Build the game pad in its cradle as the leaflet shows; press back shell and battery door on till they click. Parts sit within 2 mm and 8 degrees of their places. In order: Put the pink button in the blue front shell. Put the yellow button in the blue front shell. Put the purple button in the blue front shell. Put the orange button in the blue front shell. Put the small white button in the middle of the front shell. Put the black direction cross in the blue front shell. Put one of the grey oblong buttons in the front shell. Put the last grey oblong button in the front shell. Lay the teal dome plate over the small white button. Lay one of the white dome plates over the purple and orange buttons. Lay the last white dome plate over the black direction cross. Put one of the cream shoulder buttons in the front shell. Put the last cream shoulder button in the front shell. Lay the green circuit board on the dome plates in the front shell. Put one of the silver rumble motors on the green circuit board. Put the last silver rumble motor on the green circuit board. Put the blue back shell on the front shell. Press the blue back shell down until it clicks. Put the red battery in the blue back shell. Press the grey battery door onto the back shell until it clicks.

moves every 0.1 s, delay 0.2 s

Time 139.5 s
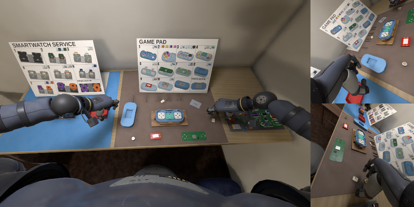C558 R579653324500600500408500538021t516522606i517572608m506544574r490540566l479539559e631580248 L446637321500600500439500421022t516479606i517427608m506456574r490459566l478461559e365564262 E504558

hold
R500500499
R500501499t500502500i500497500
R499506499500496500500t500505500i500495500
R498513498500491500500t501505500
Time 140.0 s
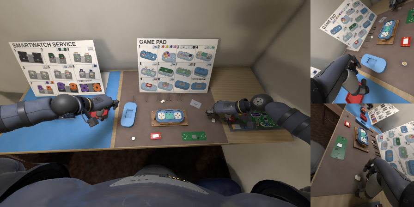C558 R579657324500600500407500538021t516522606i517572608m506544574r490540566l479539559e630581249 L446637321500600500439500421022t516479606i517427608m506456574r490459566l478461559e365564262 E504558

R498515499500492500500i501495500
R499512499i501495500
R500507499t500501500
Rt500502500i500498500
Rt500503500
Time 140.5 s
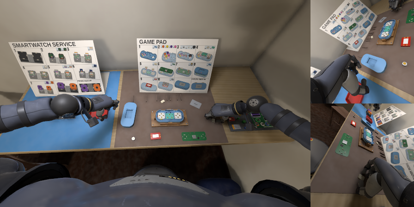C558 R578663323500600500404500529012t517527606i518564608m506544574r490540566l479539559e628585251 L446637320500600500439500421022t516479606i517427608m506456574r490459566l478461559e365564261 E504558

Rt500500499i500498499
Rt500501500i500497500
Rt500504500i500495500
Ri500495500
Rt500504500i500495500
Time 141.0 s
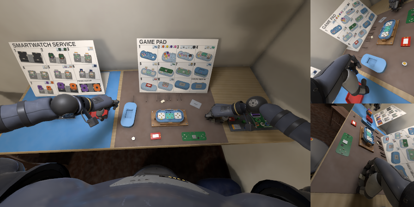C558 R578663323500600500404500529008t517529606i518561608m506544574r490540566l479539559e628585251 L446637321500600500439500421022t516479606i517427608m506456574r490459566l478461559e365564262 E504558

Rt500503500i501495500
Rt500499500i500499500
Rt501501499i501497498m500500499r500500499l500500499
R500501500t501503497i501496496m500500497r500500497l500500497
Rt501503498i501497498l501500497
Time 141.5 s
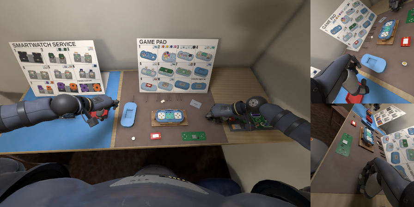C558 R578663323500600500404500529003t517532607i518557609m506544574r490540566l479539559e628585251 L446637321500600500439500421022t516479606i517427608m506456574r490459566l478461559e365564262 E504558

Rt500505498i501495498m500500497r500500497
Rm500500497r500500497l501501497
Rm500500497
Rm500500497r500500497
R500500500m500500497r500500497l500500498
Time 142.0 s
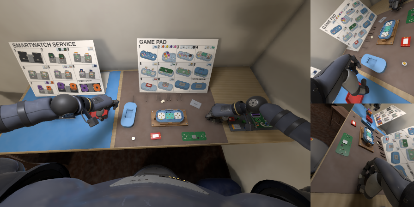C558 R578663323500600500404500529003t518533607i519558608m506544569r491540561l479539555e628585251 L446637321500600500439500421022t516479606i517427608m506456574r490459566l478461559e365564262 E504558

R500489500
R499475500m500500497r499501498l500501498
R492468501500496500500
R481468503500489500500
R470478505500478500500i500494497m500501498r500501499l500501499
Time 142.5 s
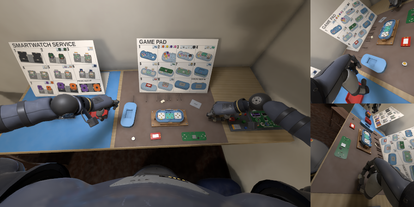C558 R578656323500600500404500528002t518533607i519557609m506544565r490540558l479540552e629583250 L446637321500600500439500421022t516479606i517427608m506456574r490459566l478461559e365564262 E504558

R462491507500468500500
R455498508500462500500
R451500508500461500500r500501499l500501500
R450500508500461500500e458512553
R450499508500461500500e453507553
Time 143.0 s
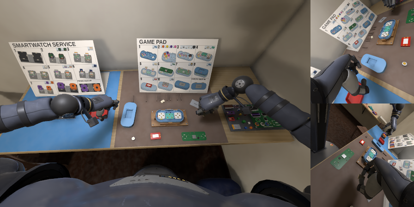C558 R558648326500600501403500476003t518533607i518557609m506545563r490542557l478541551e621588265 L446637320500600500439500421022t516479606i517427608m506456574r490459566l478461559e365564261 E504558

R449499508500461499500e447504550
R449500508500461499500e442501546
R450500508500461500500e438496542
R450500507500461500500e435492537
R454500506500461500500e437483533
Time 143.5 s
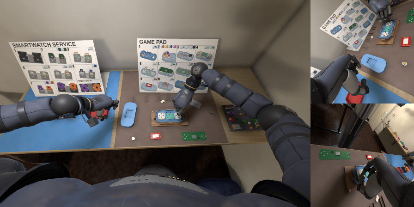C558 R531648331500600500445500417003t518533607i518557609m506545563r490542556l478542551e594592292 L446637321500600500439500421022t516479606i517427608m506456574r490459566l478461559e365564262 E504558

R461500506500463500500e441479526
R472506505500475500500e455483516
R481513502500490500500e470494506
R491511501
hold
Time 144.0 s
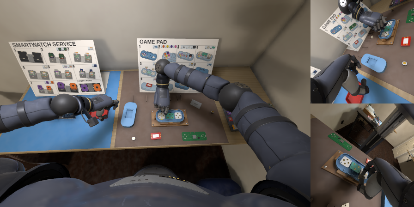C558 R511650334500600499501499400003t518533607i518557609m506545563r490542556l478542551e563584307 L446637321500600500439500421022t516479606i517427608m506456574r490459566l478461559e366564262 E504558

hold
R500500500501500500500
hold
hold
R501503500500502500500
